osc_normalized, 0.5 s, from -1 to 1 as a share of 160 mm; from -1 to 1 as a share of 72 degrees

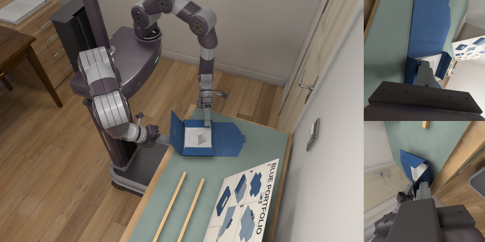R 315 -205 89, 63 46 -62, -51 -36 -78, 0. L 434 -23 40, 32 -72 -61, 24 -56 79, 0. Base. Camera 624 -751 1012, -25 57 -79, 93 38 -2

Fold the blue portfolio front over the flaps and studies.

[0.319, 0.112, -0.011, 0.000, 0.000, 0.000, 1.00, 0.002, 0.002, -0.001, 0.000, 0.000, 0.000, 1.00, 0.000, 0.000, 0.000]
